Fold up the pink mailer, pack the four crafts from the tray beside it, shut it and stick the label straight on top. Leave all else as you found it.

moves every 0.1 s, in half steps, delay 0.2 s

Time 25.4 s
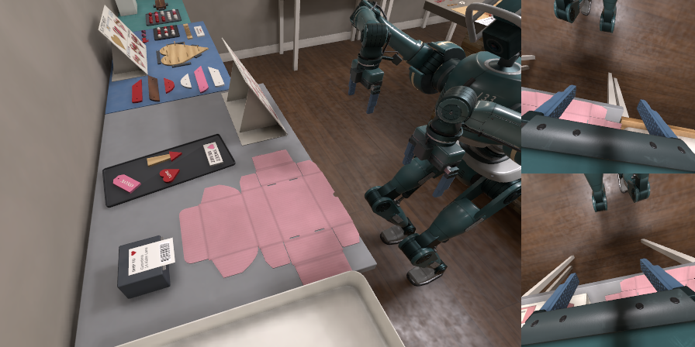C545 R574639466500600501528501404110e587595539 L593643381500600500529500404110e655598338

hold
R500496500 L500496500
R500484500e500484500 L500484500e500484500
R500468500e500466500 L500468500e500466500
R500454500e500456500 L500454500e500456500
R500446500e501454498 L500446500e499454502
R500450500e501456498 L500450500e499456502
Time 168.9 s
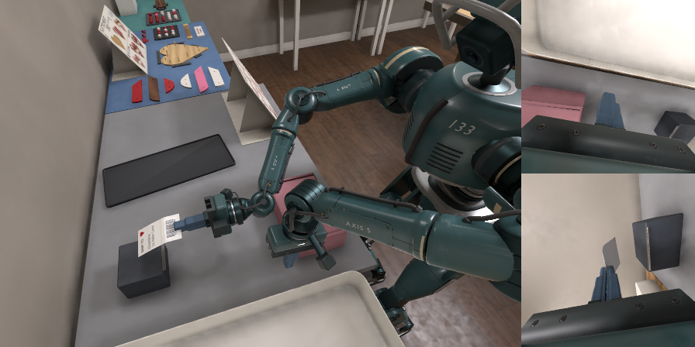C545 R439647351405500470500600500000e520615429 L506656330487599496405486472000e571577289

B472485500
B460478500
B454474500
B453474500
B459478500
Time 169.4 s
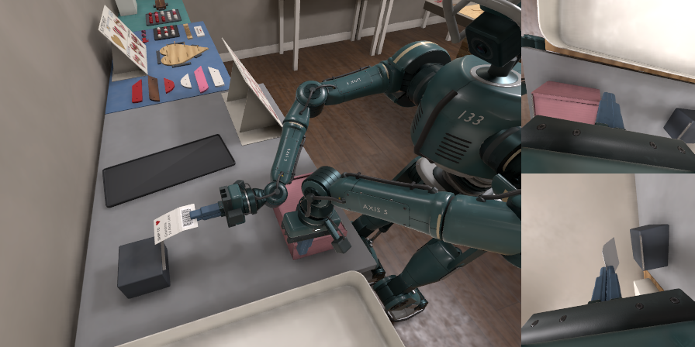C545 R450647361405500470500600500000e528615437 L517656341487599496405486472000e580577298

B470484500
B486492500
hold
hold
hold
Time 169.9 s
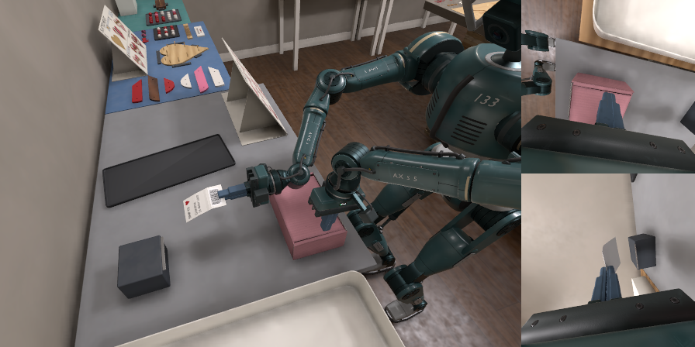C545 R463647374405500470500600500000e543615452 L530656354487599495405486472000e595577313

hold
hold
hold
R544500512 L501500504500502500500
R588500526500502500500 L501498511
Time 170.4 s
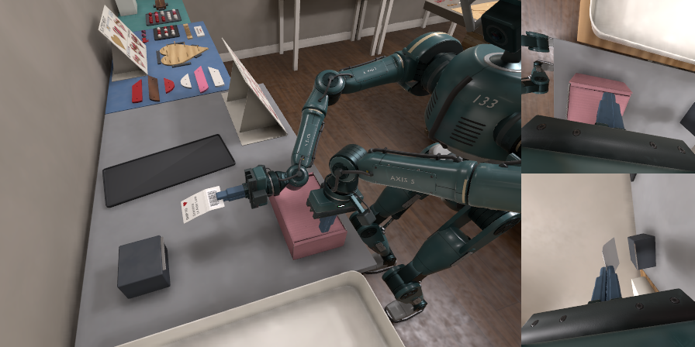C545 R462647373405500470500600500000e543615452 L529656353487599496405486472000e594577312

R607498532e490482545
R606500531e494484534
R606500529502502501500e496490532
R606500529e498498520
R606500529500502500500e499504516
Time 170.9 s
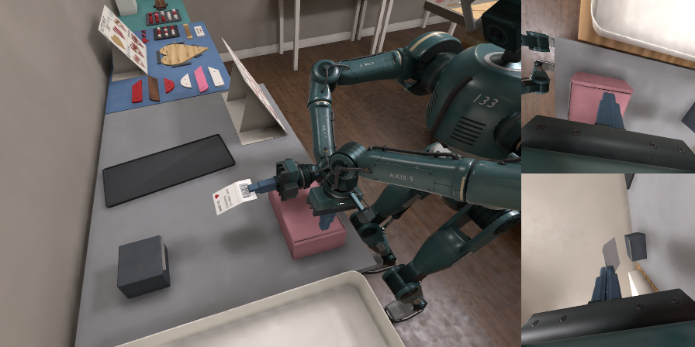C545 R486647380404500471500600500000e541612461 L530656354487599496405486473000e594577313

R606502531e500506506
R606508531500502500500e502512494
R600522527
R589544524
R573560521e512572489
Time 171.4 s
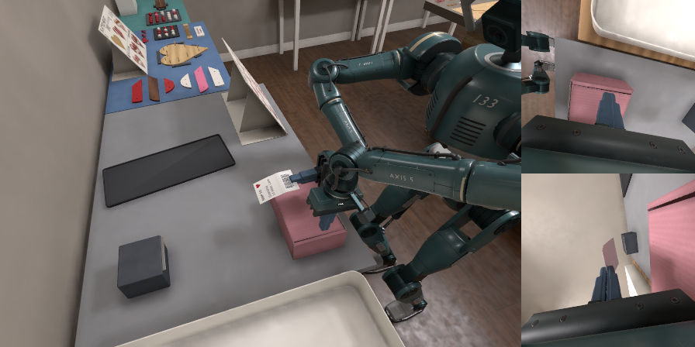C545 R514648388404500472500600500000e540612465 L530656354487599496405486473000e594577313

R544546512e513568500
R519522506e509542505
Re505516504
hold
hold
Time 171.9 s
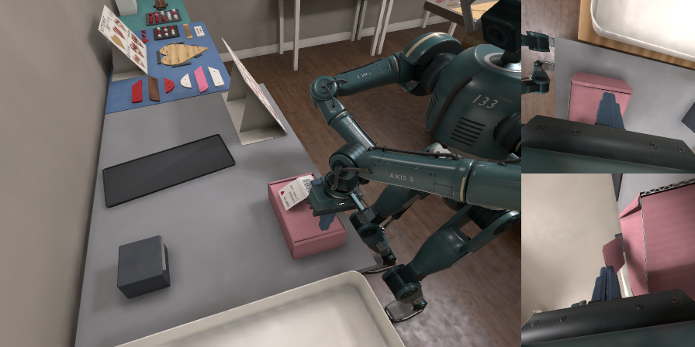C545 R527657391404500472500600500000e543626464 L529656354487599496405486473000e594577313

R500500500500500500500
R500500500
hold
hold
R499500497
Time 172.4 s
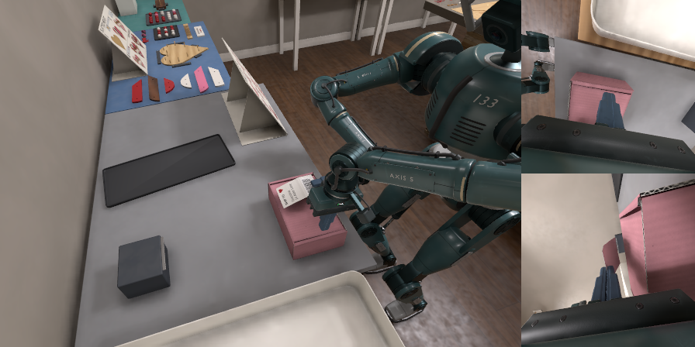C545 R527657391404500472500600500000e543626464 L530656354487599496405486473000e594577313

hold
hold
hold
R509514497e508524496 L478502529
R518528491501502498500e512544495 L455504555
R516532495504502487500 L445504569
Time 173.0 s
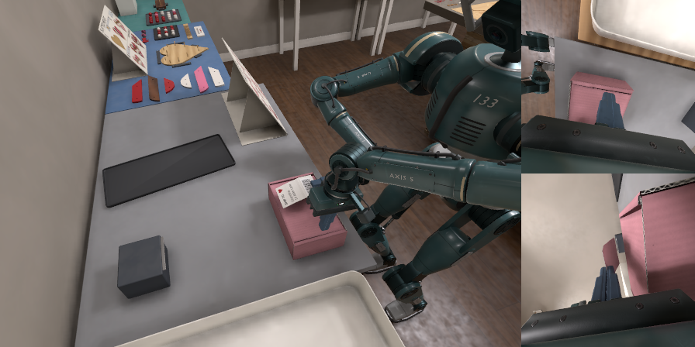C545 R526657391404500472500600500000e543626464 L530656354487599496405486473000e594577313

R509528499508500475500 L447504567
R506524502508500467500 L454508567e458516567
R505524504508500467500 L460512573e461516570
R504514501507500479500 L465516577e466520569
L473522571e471524564
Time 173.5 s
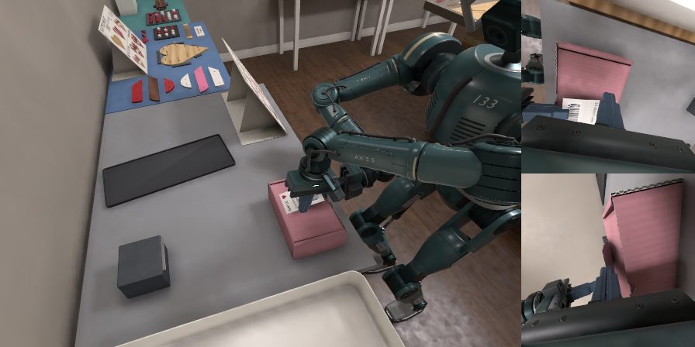C545 R530664390405516474516599504000e544632465 L517657371487599496405487473000e582581329

L484540545
R500500500 L493556515
L498548499
L501532498
L500514500
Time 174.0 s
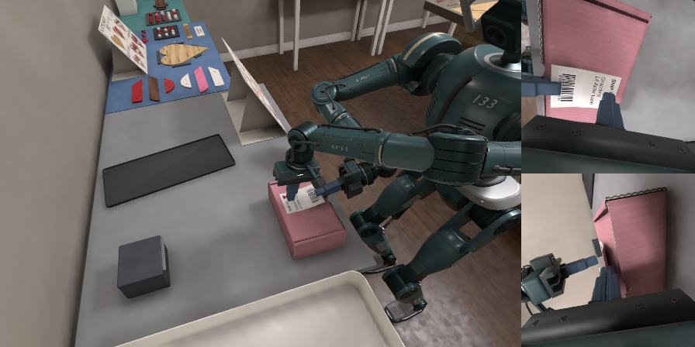C545 R530666390407526474525597507000e544632466 L511666385487599496405487473000e575589342

hold
hold
R502496501500500500513
R508490502500500500518
R525486508
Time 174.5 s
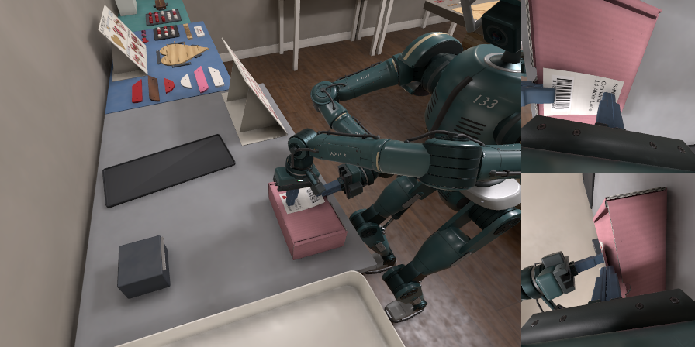C545 R530666390407526474525597507000e544632466 L511669385487599496405486473000e575591342

R539486514501500496508
R525482527505500485500
R502480540509500471504
R482476551511500459500e491458575
R470476556513500452504 L501504498
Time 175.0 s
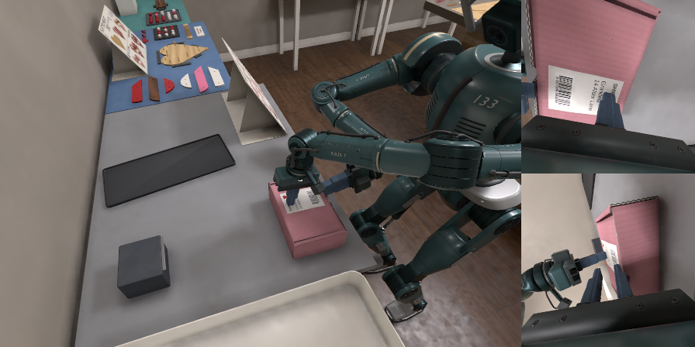C545 R536663393408530474529595508022e544632468 L511669385487599496405486473000e575591342

R464474560514500448500 L503488499
R463474564514500448506 L510472501
R463472572513500452500 L534476511e512468487
R462472582512500456507 L556496515e513466485
R460472586511500459500 L543520511
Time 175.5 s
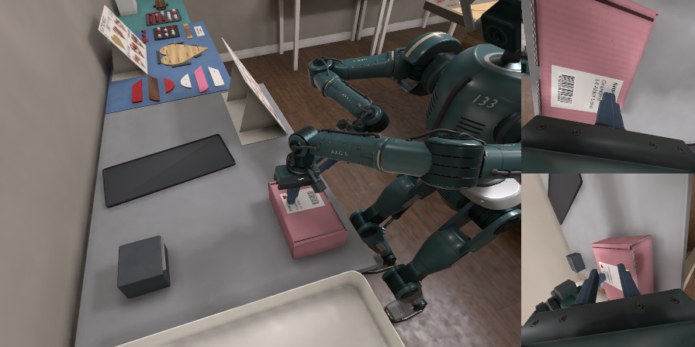C545 R528656409430568480565573519036e544620490 L512667385487599496405486473000e575589341

R460474588509500463507 L515532505
R458476587511500464500 L504526501
R462478582510500468500 L500506500
R478486552505500478500 L504486501
R492496518502500492500 L511470504
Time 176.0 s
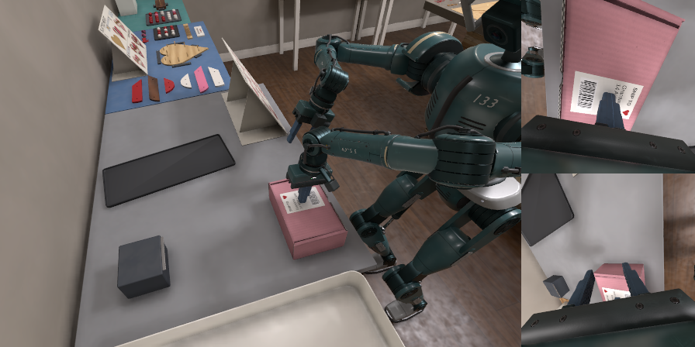C545 R517648431459590488587543525050e552611510 L520670388486599496405486473000e576586339

L536474511
L558496516e513472492
L544520512e505488497
L517534505e497508503
L502528501
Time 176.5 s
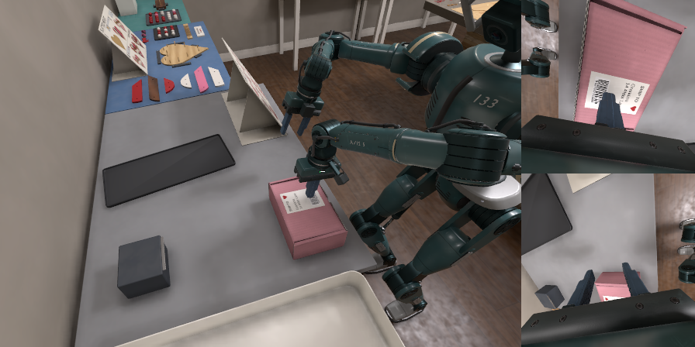C545 R514647438467594491590534526050e553610513 L527666390486599496405486473000e578581337

hold
R500500500
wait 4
R497502501
hold
hold
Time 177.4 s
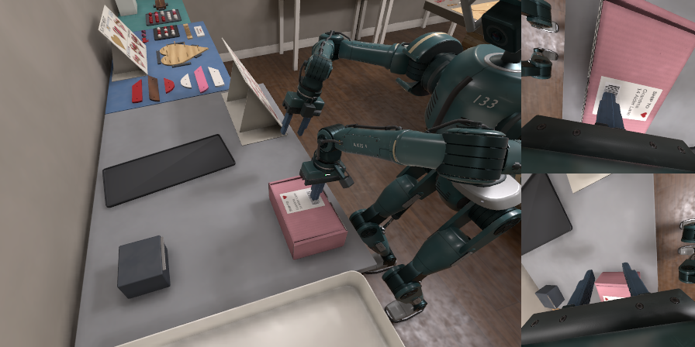C545 R514647438467594491590534526050e553610513 L529670390487599496405486473000e578582338

hold
L503466490500500500510
L510430476500500500514
L521428448e540454447
L532452424500500500515e549462431
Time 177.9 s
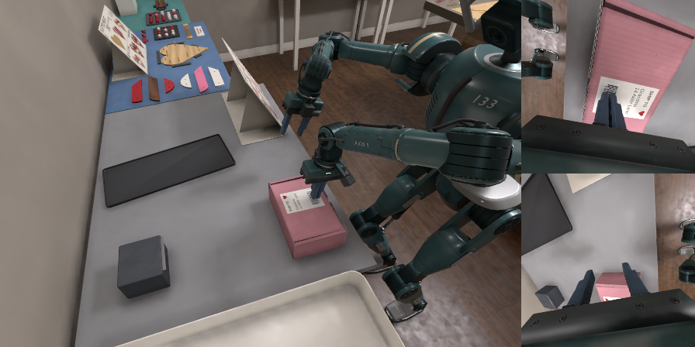C545 R514647438467594491590534526050e553610513 L530665389487599496405486473007e579581337

L536464413e556474423
L536468411501500498514e559482424
L537470409e563486425
L539470409500500500514e568490429
L539470409e572494432
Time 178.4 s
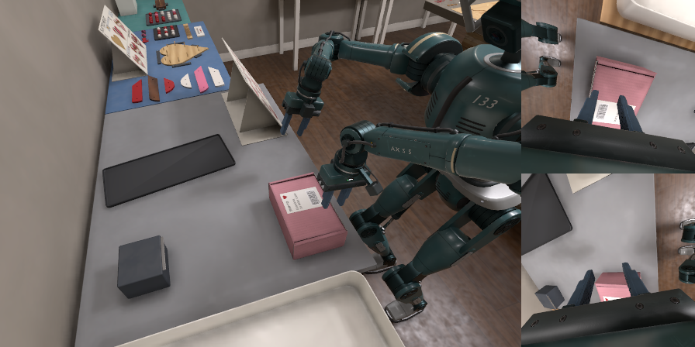C545 R514647438467594491590534526050e553610513 L538653368487599496405486472037e592572319

L537470409498500499514e574500437
L537470409e574504444
L535472417e572508451
L521482448e545506470
L508494482e516502490
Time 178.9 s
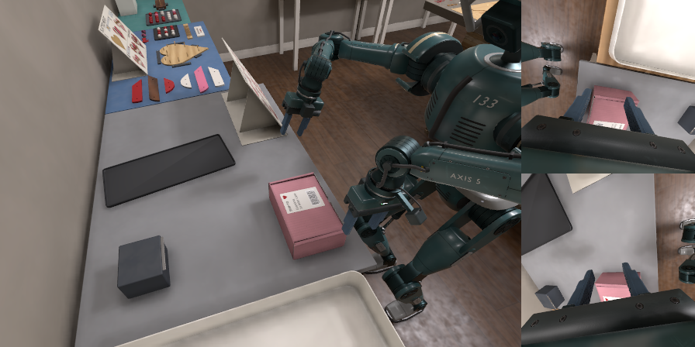C545 R514647438467594491590534526050e553610513 L548645343486599496405486473060e612571301

hold
L499500502500500500500
hold
hold
hold
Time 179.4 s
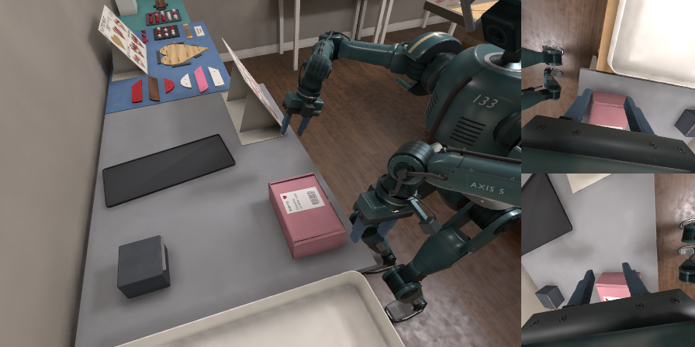C545 R514647438467594491590534526050e553610513 L550643339486599496405486473060e618572297

hold
hold
hold
hold
hold
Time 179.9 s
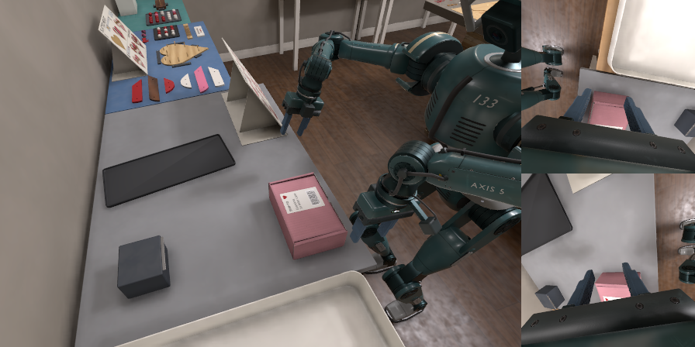C545 R514647438467594491590534526050e553610513 L550643339486599496405486472060e618572297

hold
hold
hold
hold
hold
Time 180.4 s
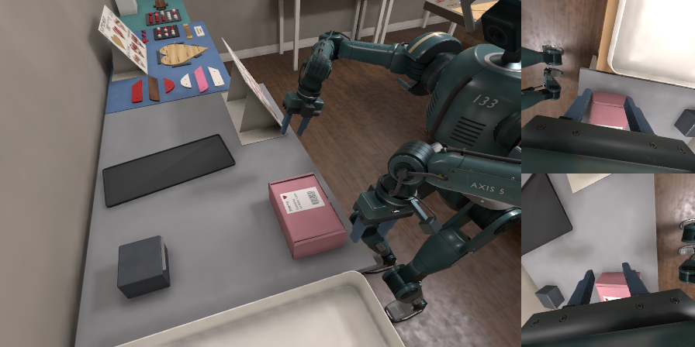C545 R514647438467594491590534526050e553610513 L550643339486599496405486472060e618572297

done
